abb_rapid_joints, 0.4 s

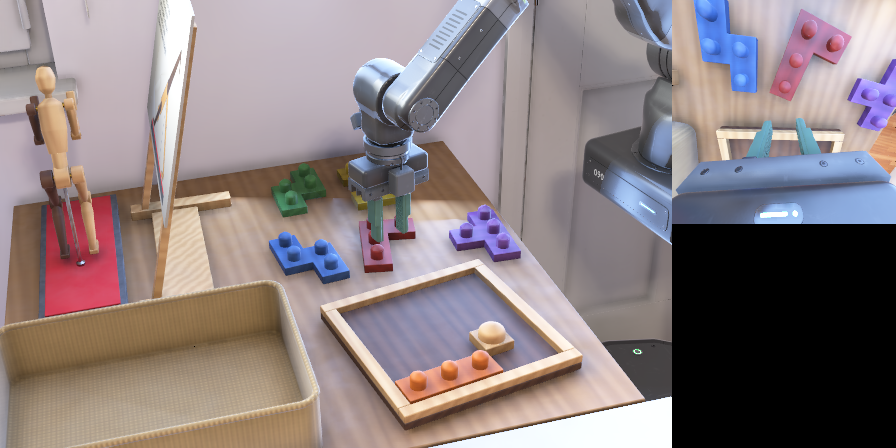R joints -5 49 83 0 47 -93, 591 -20 93, 0 0 -100, -99 -13 0, 34. Torso joints 460. Camera 1135 1130 863, -32 -80 -51, -92 39 -5
MoveAbsJ [-4.8,49.5,83.1,0.2,47.4,-92.9], vmax, fine, tool0;
g_MoveTo 33.7;
Set_torso [460.1];

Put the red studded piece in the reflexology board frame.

MoveAbsJ [4.1,51.5,83.9,0.1,44.8,-117.7], vmax, fine, tool0;
